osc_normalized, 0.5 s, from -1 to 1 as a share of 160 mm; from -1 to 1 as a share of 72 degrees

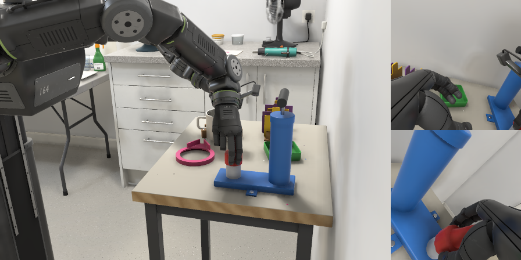R 544 4 918, 0 0 -100, 24 -97 0, 35, tips 14 14 105, 20 61 106, 5 61 106, -8 34 48, -18 34 44. L 501 184 979, 29 -76 -58, -94 -35 0, 36, tips 12 -15 104, 20 -63 105, 5 -64 105, -8 -34 56, -18 -33 50. Base. Camera 656 -795 1292, -23 91 -36, 97 23 -3

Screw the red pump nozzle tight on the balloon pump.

[0.000, 0.000, 0.002, 0.000, 0.000, 0.000, -0.16, -0.001, -0.035, 0.001, -0.004, 0.056, 0.002, 0.001, 0.052, 0.000, 0.001, 0.002, 0.013, -0.002, -0.006, 0.017, 0.000, 0.000, 0.000, 0.000, 0.000, 0.000, 0.10, 0.000, 0.000, 0.000, 0.000, 0.000, 0.000, 0.000, 0.000, 0.000, 0.000, 0.000, 0.000, 0.000, 0.000, 0.000, 0.000, 0.000, 0.000]
